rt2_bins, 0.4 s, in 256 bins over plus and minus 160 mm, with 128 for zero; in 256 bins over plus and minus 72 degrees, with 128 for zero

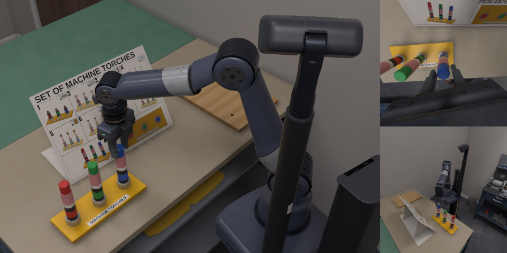R 410 335 172, 1 0 -100, 44 -90 0, 38. Base. Camera -514 693 1147, 62 -40 -67, -54 -84 0

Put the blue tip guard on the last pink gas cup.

0 128 128 157 128 128 128 116 128 128 128
